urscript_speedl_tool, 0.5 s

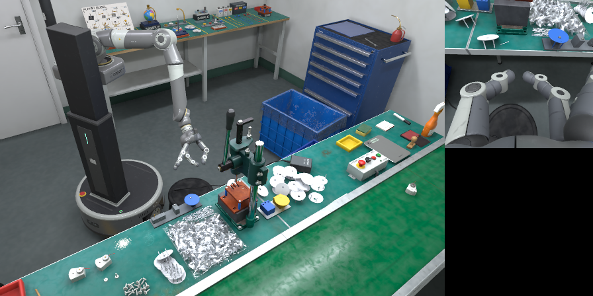R -85 1115 1302, 39 55 -74, -87 -5 -49, 14, tips 0 -20 175, 30 124 157, 0 17 178, -30 125 157. Base. Camera 1937, 2 62 79, 100 -3 0

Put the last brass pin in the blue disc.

speedl(in_tool([0.000, 0.002, 0.000, -0.01, 0.00, 0.01]), a=5)
rq_move(231)
set_thumb([0.000, 0.000, 0.000])
set_index([0.000, 0.000, 0.000])
set_middle([0.000, 0.000, 0.000])
set_ring([0.000, 0.000, 0.000])
set_base([-0.016, 0.000, -0.049])
